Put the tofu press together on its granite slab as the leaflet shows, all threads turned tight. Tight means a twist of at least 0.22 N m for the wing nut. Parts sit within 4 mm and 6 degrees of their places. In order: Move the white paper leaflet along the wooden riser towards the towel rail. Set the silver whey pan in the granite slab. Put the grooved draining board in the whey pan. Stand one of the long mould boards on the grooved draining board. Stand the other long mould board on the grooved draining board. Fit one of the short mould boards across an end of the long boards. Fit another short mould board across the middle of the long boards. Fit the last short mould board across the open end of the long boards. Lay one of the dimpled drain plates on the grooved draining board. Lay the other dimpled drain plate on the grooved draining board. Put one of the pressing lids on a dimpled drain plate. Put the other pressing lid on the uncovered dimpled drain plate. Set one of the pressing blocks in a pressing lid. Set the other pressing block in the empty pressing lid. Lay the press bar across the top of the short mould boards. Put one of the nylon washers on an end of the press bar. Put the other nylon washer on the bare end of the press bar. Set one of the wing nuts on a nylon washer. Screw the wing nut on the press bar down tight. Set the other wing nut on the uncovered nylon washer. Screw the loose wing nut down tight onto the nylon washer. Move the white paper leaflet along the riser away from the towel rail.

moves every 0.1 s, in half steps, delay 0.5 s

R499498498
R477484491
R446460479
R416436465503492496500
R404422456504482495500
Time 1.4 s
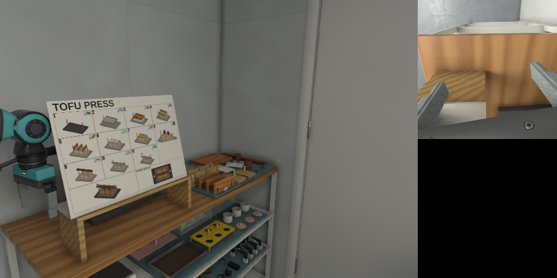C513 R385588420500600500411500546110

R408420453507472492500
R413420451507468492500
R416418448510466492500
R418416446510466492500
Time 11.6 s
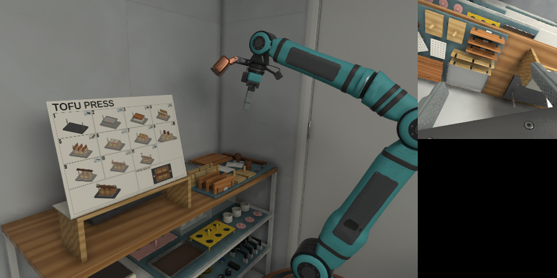C513 R534524514478597513487511401110

R376468438485462505460
R378468437484462504460
R377468437484462503460
R379466435484464502460
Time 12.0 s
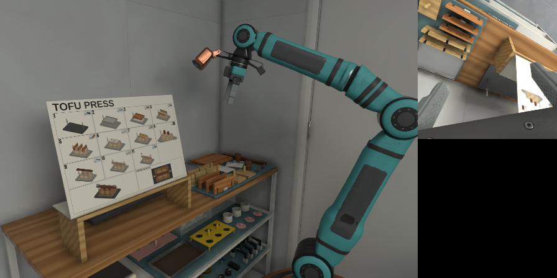C513 R513519506473596502508504400110

R381466434484462501467
R380470431484462500500
R382472432483462501500
R382478432483464500500
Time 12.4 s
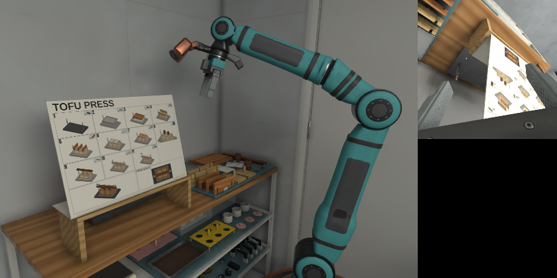C513 R492514495472595488529496404076

R383484432483464499500
R382492431486464498500
R382498434486464497500
R381506437487472498500
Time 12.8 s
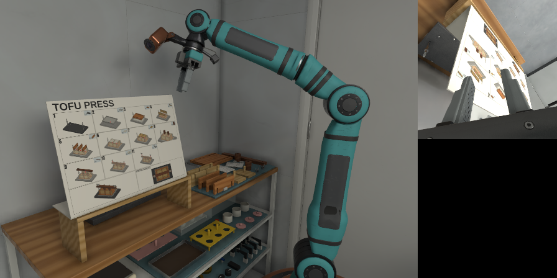C513 R472509485476594474549488414036

R387512443490480497500
R424512461494490499500
R462506479
R494498494498498501500
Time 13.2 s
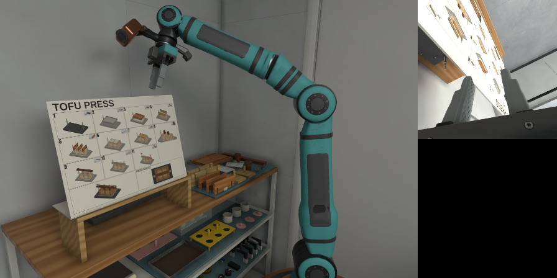C513 R451506473484591462566481427036

hold
hold
R500526484
R500550469498498501500
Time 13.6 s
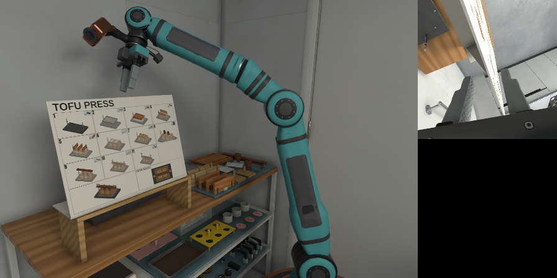C513 R434509464490589456573477436036

R501566460
R500560465
R499544475
R500530484
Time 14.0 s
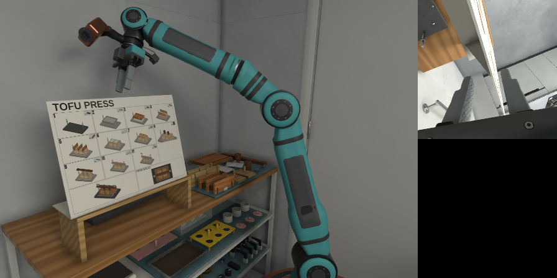C513 R433509464490589456574477437036

hold
hold
hold
R503498501500500500464
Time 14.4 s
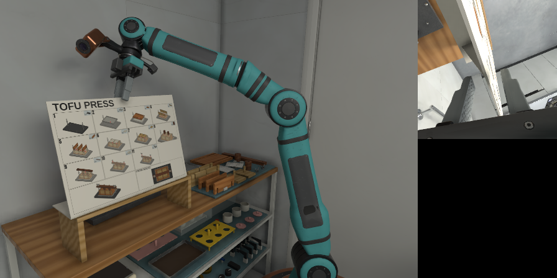C513 R433519458491589455575476438036

hold
hold
hold
hold
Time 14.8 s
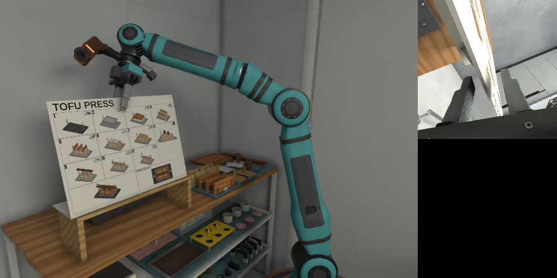C513 R433522457490589455575476438036

hold
hold
hold
R506494499
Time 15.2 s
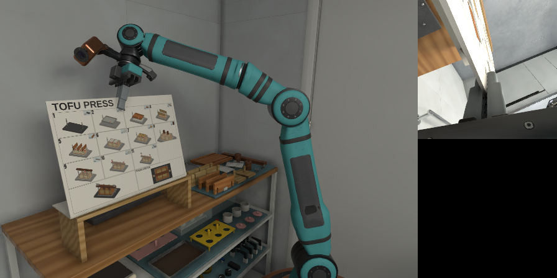C513 R432522457491589455574476438003

hold
R506492499
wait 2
R504496500
hold
R504486500
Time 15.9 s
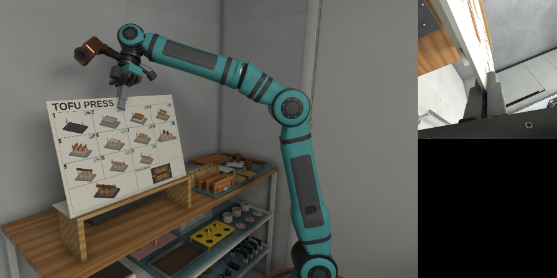C513 R433522457490589455575477438003

R504472500
R498464492500504500500
R491462480500510500500
R479470461500518500500
R469482446500526500500
R462492436500530500500
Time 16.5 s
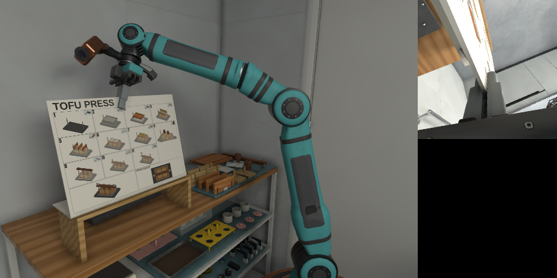C513 R433521457490589455575476438003

R460496431500532500500
R459496430500534500500
R459494430499534501500
R460494430499534501500
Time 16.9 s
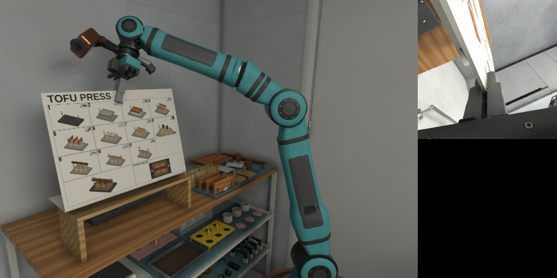C513 R430516453488589456570476433003

R459496432499532501500
R465504442500528500500
R473512452500522500500
R488512472500514500500
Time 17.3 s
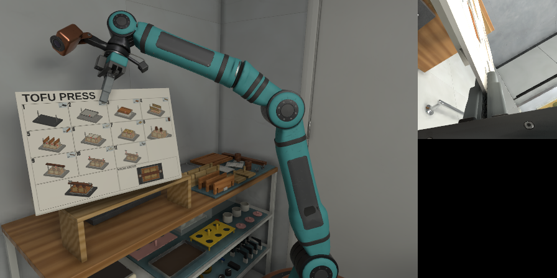C513 R423516441480589460555477420003

R497506486
hold
hold
R505504499
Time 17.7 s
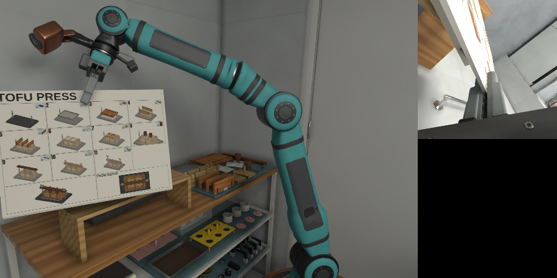C513 R415516430472589464540477411003

R505512499
R505516499
R504512500
R503508499
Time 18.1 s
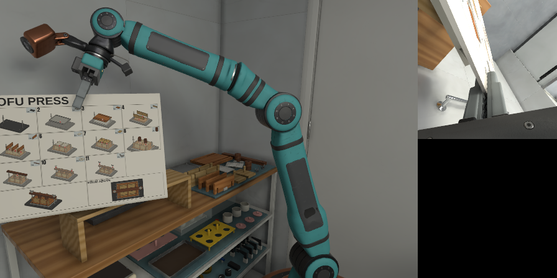C513 R414518428470589465536477409003

R503504499
hold
R504498500
hold
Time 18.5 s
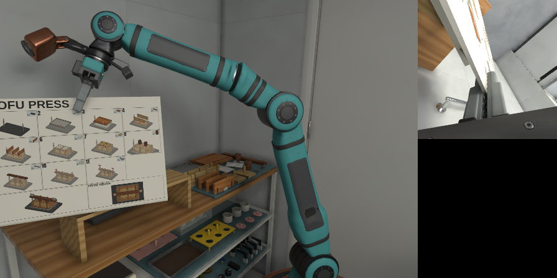C513 R414521427470589465536477410003

hold
R503498499500500500533
hold
hold
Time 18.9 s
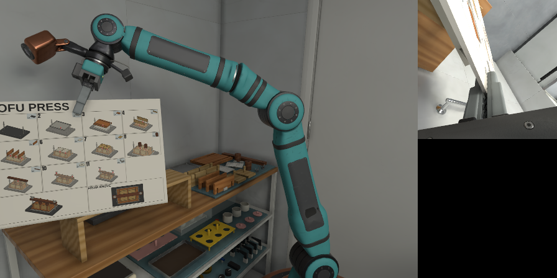C513 R414522427470589465536477410003

hold
R511476509
R524438522
R540408538
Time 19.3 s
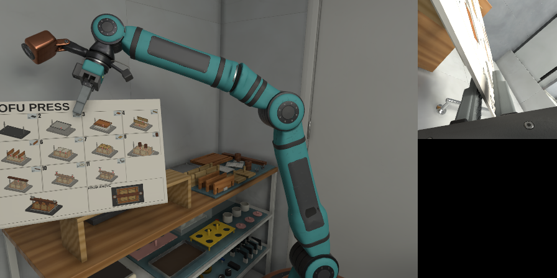C513 R414522427470589465536477410036

R557396548
R567422563
R572464582
R569510602501498498500
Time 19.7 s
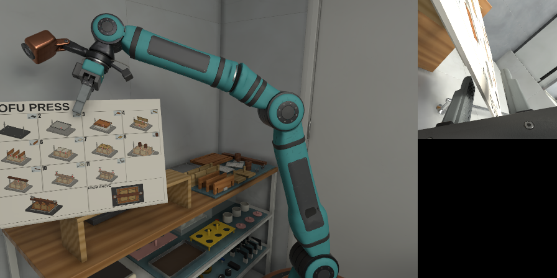C513 R415519429470589465536477410036

R564540611503498499500
R559556612505494496500
R555564610508492495500
R553570609510488492500
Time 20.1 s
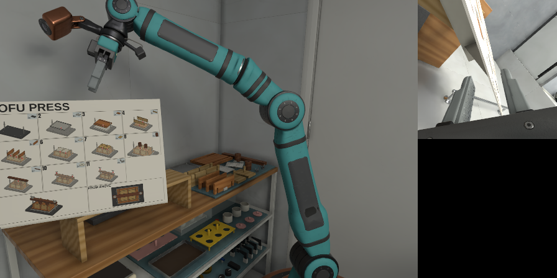C513 R425506438470589465536477410036

R551574607511486493500
R550576607511486493500
R549578605512486493500
R547580606512486493500
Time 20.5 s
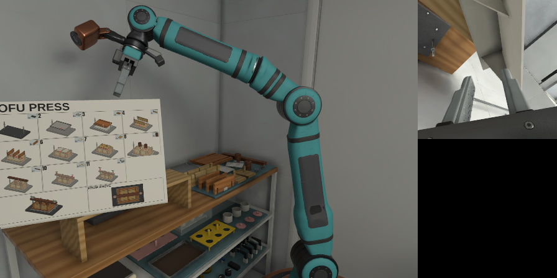C513 R435514457472590466538477410036

R546580604512486493500
R545582603512486494482
R544582603513486492500
R544584602513486492500
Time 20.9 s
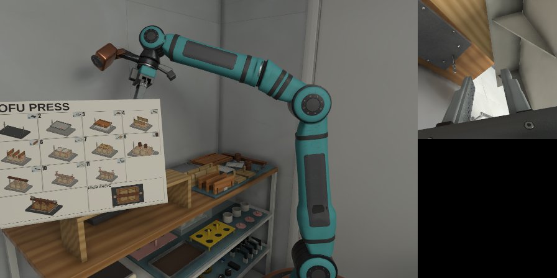C513 R443527476478593469544481412036

R546584602512488494500
R545584603512488494500
R545584601512488494500
R544586602512486494500
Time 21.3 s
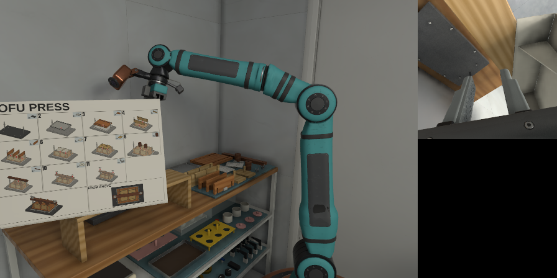C513 R450542493484595473551485415018

R544586601512486495500
R544586600512486495500
R545586600512486495500
R544586601512486495500
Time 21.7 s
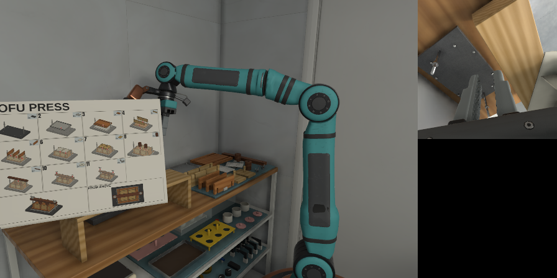C513 R457556511490597479557488418018

R546586601513486495500
R546586600513486495500
R547586598514486497500
R548584599514486497500
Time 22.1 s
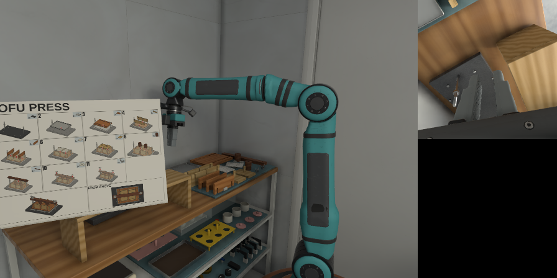C513 R464571528494599484563492423018

R550584597514488497500
R554582598513488496500
R557582594511488498500
R553564576509490498500
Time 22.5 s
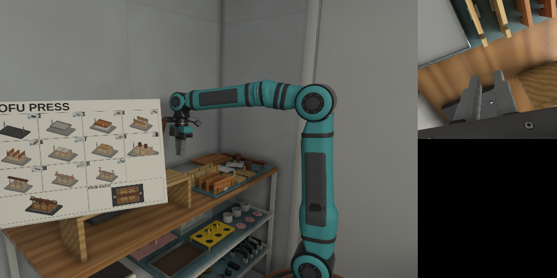C513 R472587545498600491569495428018

R533538546
hold
R503500503503500500500
hold
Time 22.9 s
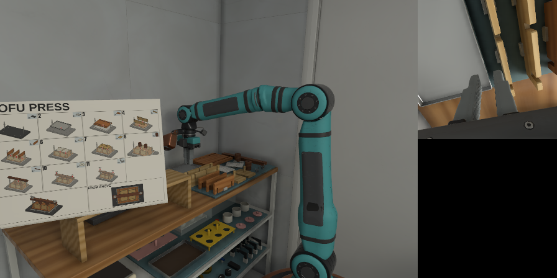C513 R480601562500600498574498433018

hold
hold
hold
hold
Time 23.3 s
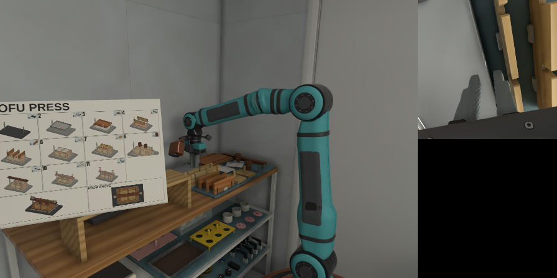C513 R484607567500600500576500435018

R499498498
hold
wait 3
R503518500
R503538500
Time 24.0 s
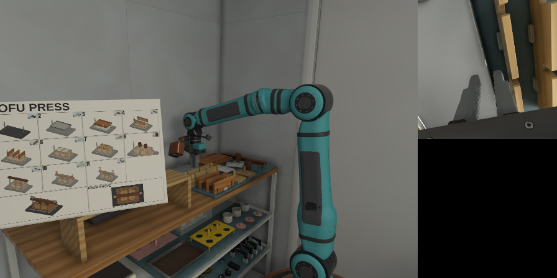C513 R484607567500600500576500435018

R503550500
R502544499
R502530499
R503520497
R503510500
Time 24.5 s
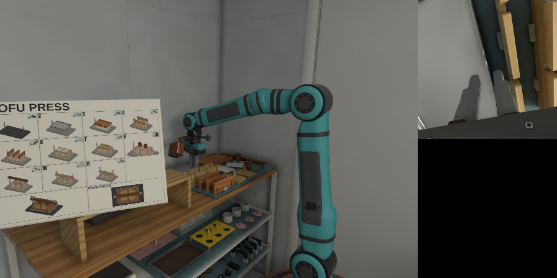C513 R484609568500600500576500435018

hold
hold
R502500499500498500482
hold
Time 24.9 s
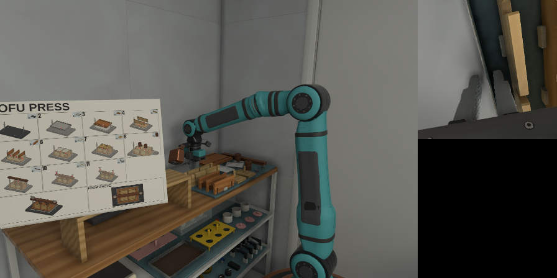C513 R484616568500600500576500435018

hold
hold
hold
hold
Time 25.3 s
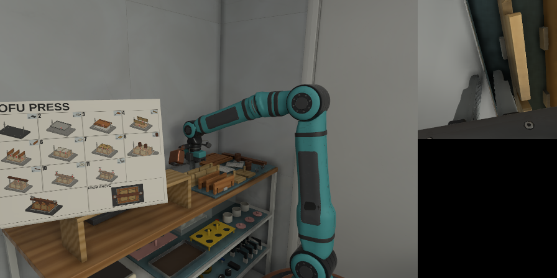C513 R484616568500600500576500435010

R502486499
R500468497
R493432485
R483402470500500500500
R470384449
R460386434499498498500
R450398422
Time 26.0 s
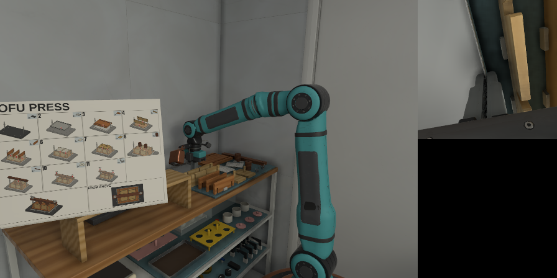C513 R484616568501600500577499436003

R445410416496498498500
R439418410496498498500
R436424407
R431432404499498498500
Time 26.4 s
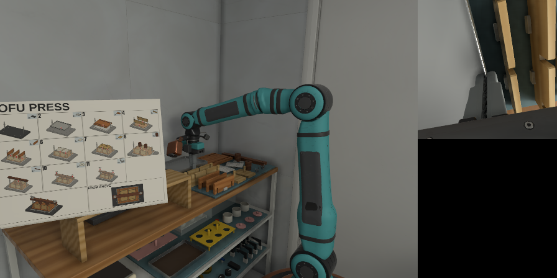C513 R482603564501600500577499436003

R430438402499498498500
R429444400497496497500
R428446399
R426450398497498500500
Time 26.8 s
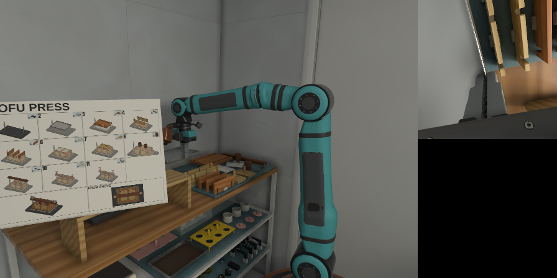C513 R471586548504600498577496437003

R424454397497498500500
R422460398497498500500
R422466396496498498500
R420474397496498498500
